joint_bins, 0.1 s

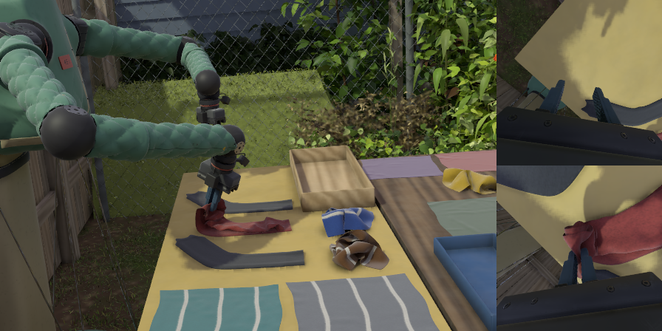R joints 62 59 -86 112 91 -81 -11, 590 -278 67, -34 18 -92, 80 -46 -38, 8. L joints 71 52 -92 128 70 -85 118, 560 169 142, 0 1 -100, 64 -77 -1, 50. Torso joints 787. Base. Camera 821 -2072 679, -6 96 -27, 100 4 -8

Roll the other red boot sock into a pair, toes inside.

127 126 129 120 138 122 116 2 128 128 128 128 128 128 128 116 128 128 128 128
